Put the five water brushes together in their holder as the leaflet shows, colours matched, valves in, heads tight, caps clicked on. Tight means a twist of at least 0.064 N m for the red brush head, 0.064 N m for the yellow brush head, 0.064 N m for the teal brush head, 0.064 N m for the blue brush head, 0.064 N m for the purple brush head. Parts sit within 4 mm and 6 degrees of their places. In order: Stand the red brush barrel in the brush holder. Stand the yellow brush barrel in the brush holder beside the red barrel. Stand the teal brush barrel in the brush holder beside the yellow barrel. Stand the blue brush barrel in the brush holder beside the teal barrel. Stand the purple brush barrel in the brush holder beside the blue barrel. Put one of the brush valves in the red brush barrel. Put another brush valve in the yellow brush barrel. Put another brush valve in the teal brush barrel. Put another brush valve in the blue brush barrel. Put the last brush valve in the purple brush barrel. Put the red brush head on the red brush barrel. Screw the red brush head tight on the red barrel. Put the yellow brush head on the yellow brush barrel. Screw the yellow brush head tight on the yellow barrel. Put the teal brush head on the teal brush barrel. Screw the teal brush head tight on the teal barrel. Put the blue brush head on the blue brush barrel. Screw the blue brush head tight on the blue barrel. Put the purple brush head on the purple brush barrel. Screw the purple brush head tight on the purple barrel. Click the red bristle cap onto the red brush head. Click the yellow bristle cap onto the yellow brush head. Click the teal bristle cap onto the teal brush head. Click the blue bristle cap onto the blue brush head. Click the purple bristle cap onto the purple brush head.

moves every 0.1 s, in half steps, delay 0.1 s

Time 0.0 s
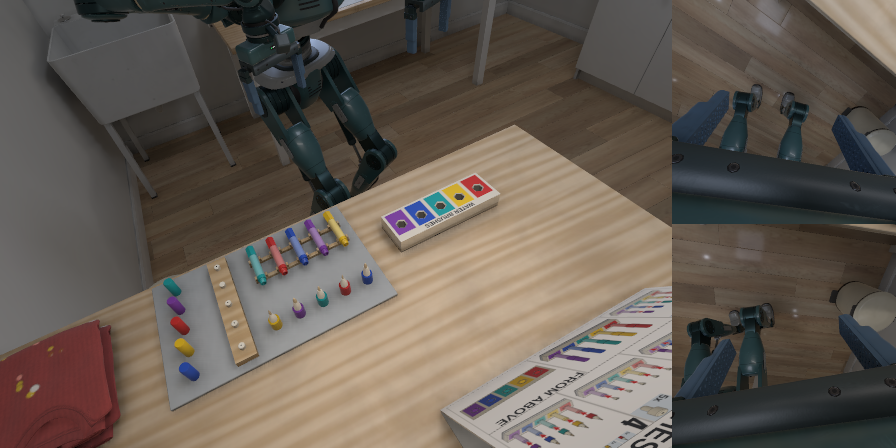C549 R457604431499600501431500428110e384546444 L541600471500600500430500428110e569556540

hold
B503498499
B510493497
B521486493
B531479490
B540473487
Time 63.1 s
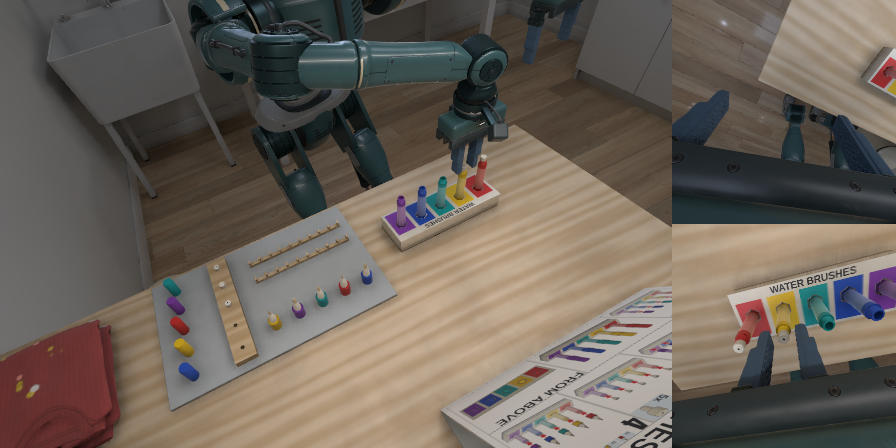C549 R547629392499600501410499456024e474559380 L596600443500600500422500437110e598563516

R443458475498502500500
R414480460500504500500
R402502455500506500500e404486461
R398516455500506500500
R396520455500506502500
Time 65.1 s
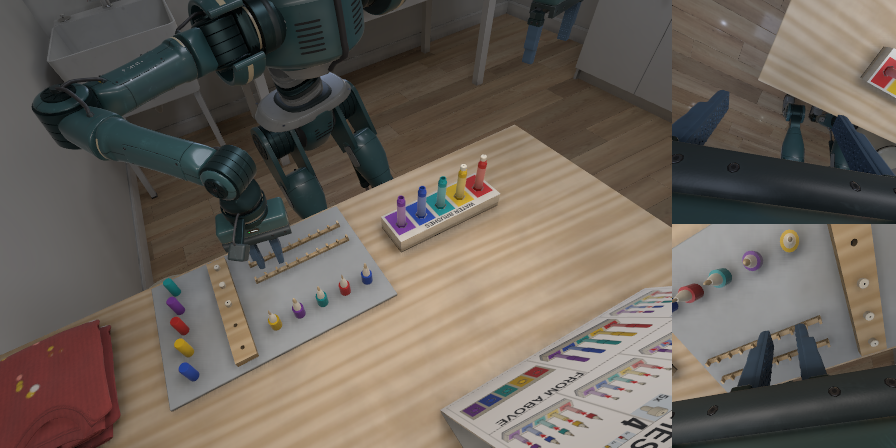C549 R447638347499600500403499474024e381572385 L596600443500600500422500437110e598563516

R406534457500506502500
R424540466500504500500
R453544478
R480534491498502500500
R494518496
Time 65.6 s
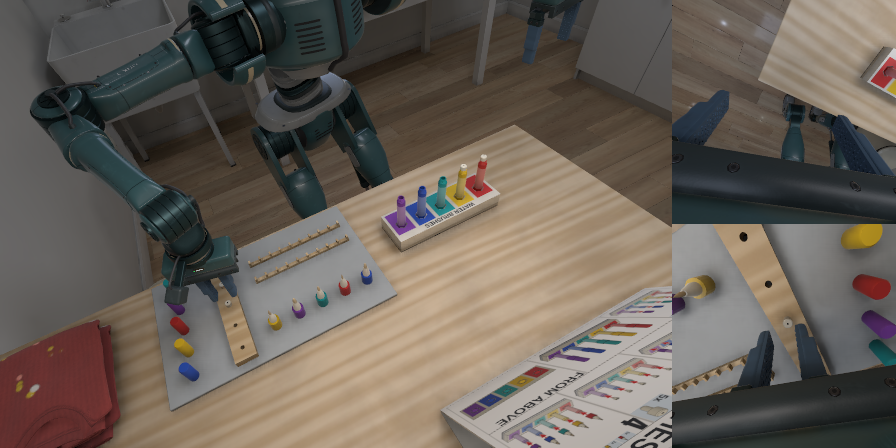C549 R428648339499600500403499478024e376575390 L596600443500600500422500437110e598563516

R500504500
hold
hold
hold
R500510498502500502500
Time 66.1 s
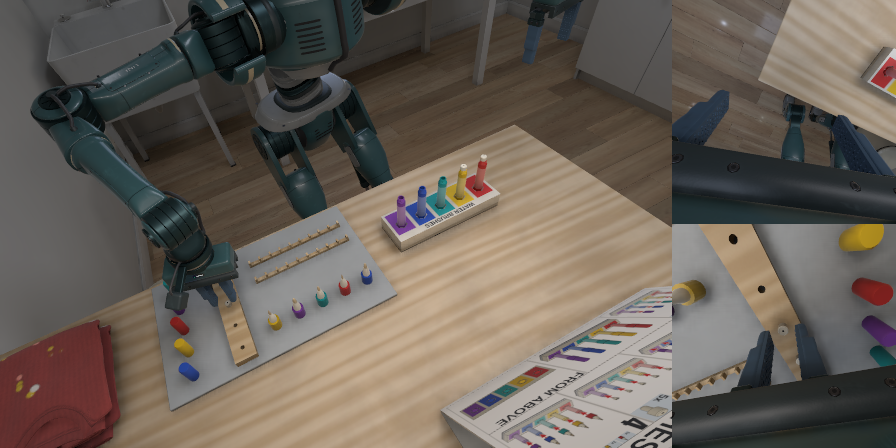C549 R428649339499600499402499478024e376575390 L596600443500600500422500437110e598563516

R502520498502500502494
R502522500
R500518500
hold
R500504500
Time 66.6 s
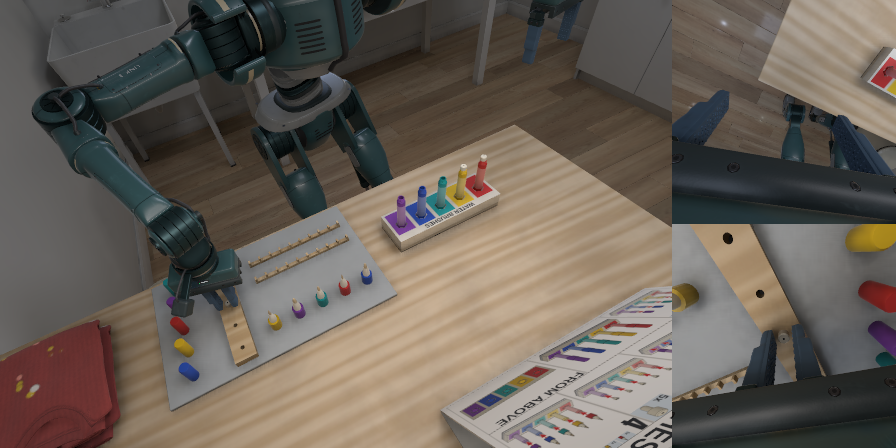C549 R428653338498600500402498478018e377575388 L596600443500600500422500437110e598563516

hold
R500500500500500500482
R500500500
hold
hold
hold
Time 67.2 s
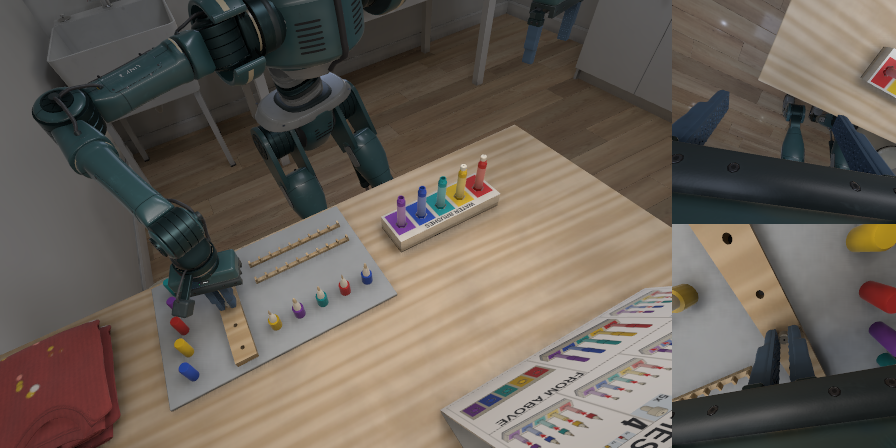C549 R428653338498600500402498478010e377575388 L596600443500600500422500437110e598563516

hold
R500474500
R504448504
R533434516500498498500
R566440531500496500500
R590454539502494500500e533480470
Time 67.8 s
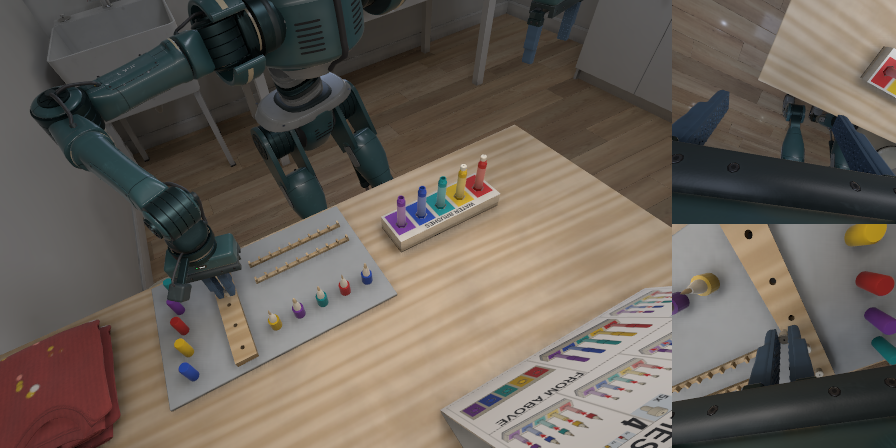C549 R434642342499600500403499477010e377574388 L595600443500600500422500437110e597563516

R600468543502492500500e546474462
R604476545500492500500e554470457
R605478547500494500500
R605476547502494498500
R605478547502494498500
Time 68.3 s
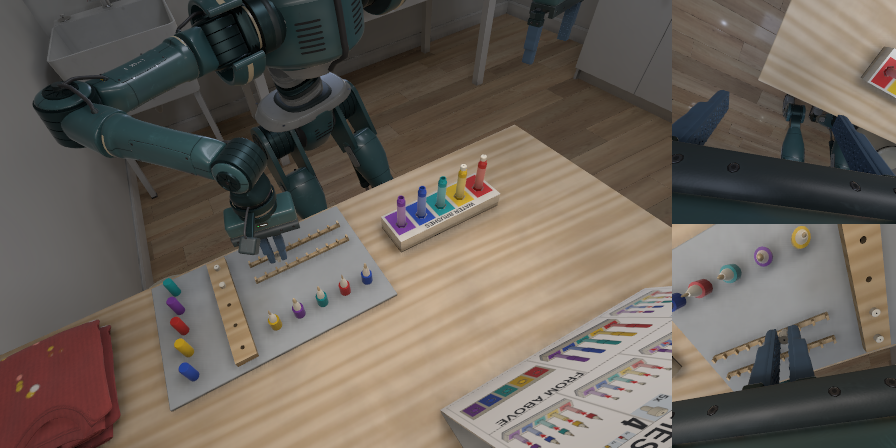C549 R461634353498600500404498471010e392567377 L596600443500600500422500437110e598563516

R603480547500494498500
R603478547500492500500e584466468
R603476547500492500500
R604476545500494498500
R605478547502494498500
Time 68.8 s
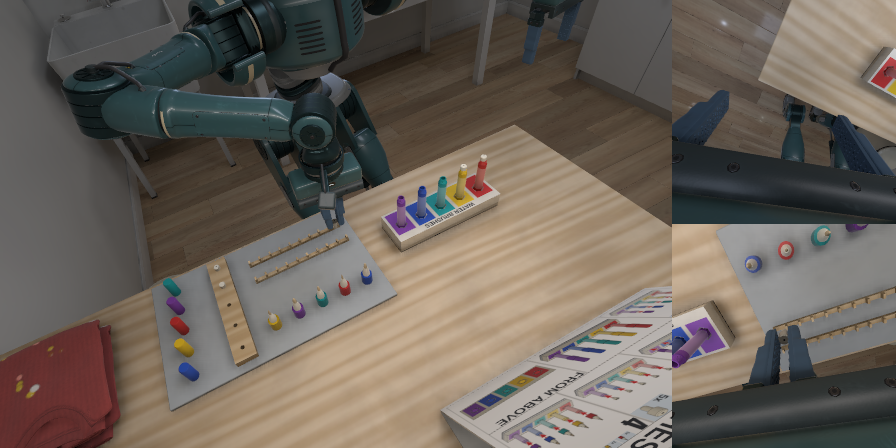C549 R488629366498600500406498465010e415560369 L596600443500600500422500437110e597563516

R602478545502494498500
R603478547500494498500
R603478547500492500500e604478505
R605478547500492500500e607480513
R604478545500494498500e601486519
